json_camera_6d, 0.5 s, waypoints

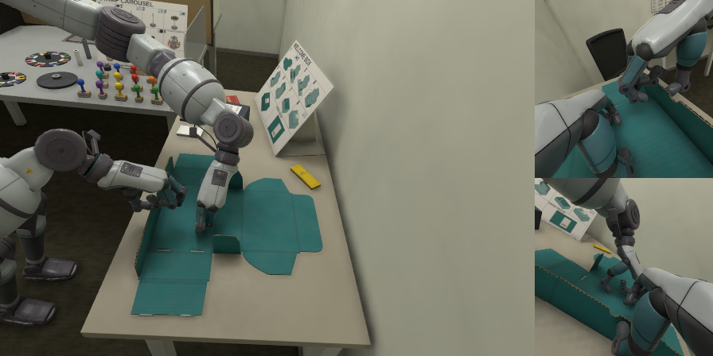R -262 77 733, 11 73 68, 99 -11 -4, 23, tips 25 27 133, 25 88 135, 8 54 92. L -179 108 791, -36 70 61, -4 -67 74, 31, tips 22 -23 135, 24 -94 138, 9 -54 93. Base. Camera 1384, 11 -73 -67
{"right": {"position": [-0.262, 0.077, 0.733], "rotation": [-0.045, -0.678, 0.734, 0.993, -0.110, -0.041], "gripper": 0.023, "thumb": [0.025, 0.027, 0.133], "index": [0.025, 0.088, 0.135], "middle": [0.008, 0.054, 0.092]}, "left": {"position": [-0.179, 0.108, 0.791], "rotation": [-0.933, -0.241, -0.269, -0.042, -0.668, 0.743], "gripper": 0.031, "thumb": [0.022, -0.023, 0.135], "index": [0.024, -0.094, 0.138], "middle": [0.009, -0.054, 0.093]}, "base": [0.000, 0.000, 0.000]}

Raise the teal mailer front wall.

{"right": {"position": [-0.227, 0.090, 0.745], "rotation": [-0.036, -0.677, 0.735, 0.962, -0.223, -0.158], "gripper": 0.015, "thumb": [0.025, 0.033, 0.133], "index": [0.026, 0.082, 0.134], "middle": [0.008, 0.054, 0.086]}, "left": {"position": [-0.184, 0.112, 0.795], "rotation": [-0.835, -0.375, -0.402, -0.045, -0.682, 0.730], "gripper": 0.035, "thumb": [0.027, -0.021, 0.138], "index": [0.023, -0.098, 0.141], "middle": [0.009, -0.054, 0.093]}, "base": [0.000, 0.000, 0.000]}
